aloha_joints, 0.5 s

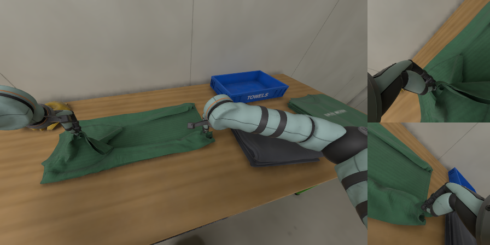R joints 88 50 -62 111 84 -109 114, 571 -87 66, 0 0 -100, 100 -4 0, 0, tips 10 37 103, 17 33 102, 3 41 106. L joints -34 119 47 114 92 -65 86, 526 385 112, 0 0 -100, -95 -31 0, 0, tips 13 -31 105, 18 -40 105, 4 -38 105. Torso joints 133. Base. Head 0 28. Camera 231 1 442, 72 0 -70, 0 -100 0
[-0.585, 2.079, 0.813, 1.982, 1.602, -1.137, 1.498, 0.00, 0.013, -0.031, 0.105, 0.018, -0.040, 0.105, 0.004, -0.038, 0.105, 1.537, 0.875, -1.077, 1.938, 1.469, -1.899, 1.993, 0.00, 0.010, 0.037, 0.103, 0.017, 0.033, 0.102, 0.003, 0.041, 0.106, 0.133, 0.000, 0.000, 0.000, 0.001, 0.488]

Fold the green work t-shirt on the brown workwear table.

[-0.749, 2.279, 0.797, 1.754, 1.564, -0.942, 1.523, 0.00, 0.016, -0.061, 0.089, 0.015, -0.021, 0.094, 0.005, -0.027, 0.099, 1.613, 0.767, -1.156, 1.771, 1.526, -2.036, 2.267, 0.00, 0.016, 0.061, 0.090, 0.015, 0.020, 0.095, 0.004, 0.030, 0.099, 0.133, 0.000, 0.000, -0.001, 0.002, 0.488]
